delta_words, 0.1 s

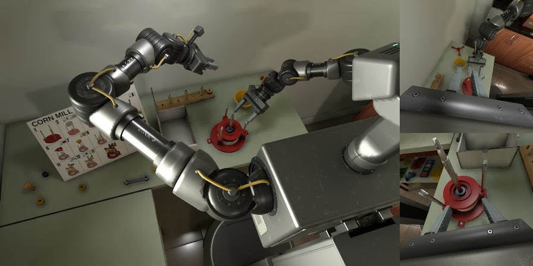R 210 1018 674, -62 68 -40, -54 0 84, 70. L 63 721 703, 69 64 33, 43 0 -90, 23. Base. Camera 1128, 2 87 50, 100 -2 0

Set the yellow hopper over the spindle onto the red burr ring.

R right 32 down 6 away 49 tipaway 1 cw 17 tipright 3 open 12 L left 3 down 1 away 1 tipaway 0
